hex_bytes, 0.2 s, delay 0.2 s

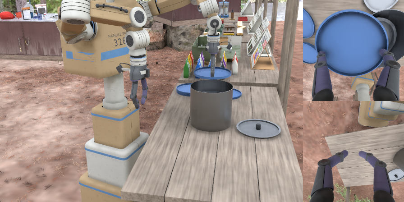R -57 471 1204, 0 100 0, 42 0 91, 27, tips 0 -22 146, 0 21 146. L 280 488 1635, 0 100 0, -16 0 -99, 126, tips 0 75 143, 0 -83 144. Base. Camera 722, -1 36 93, 100 3 0

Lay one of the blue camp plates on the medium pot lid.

8047F5802800800800C948008008008008008007F98097FC8008008000008007F780C80082881A800800800
